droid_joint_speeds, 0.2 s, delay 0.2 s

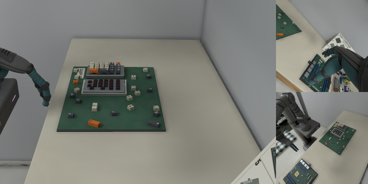R joints 61 2 -1 100 37 64 -75, 328 -301 256, 0 0 -100, 100 0 0, 81, tips 13 -10 103, 18 89 104, 3 90 105. Torso joints 495. Base. Camera 520 -911 607, 5 87 -48, 100 -4 3

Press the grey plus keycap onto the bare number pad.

[0.00, -0.01, 0.01, 0.02, 0.00, -0.02, 0.00, 0.00, 0.000, 0.000, 0.000, 0.000, 0.000, 0.000, 0.000, 0.000, 0.000, -0.088, 0.000, 0.000, 0.00]
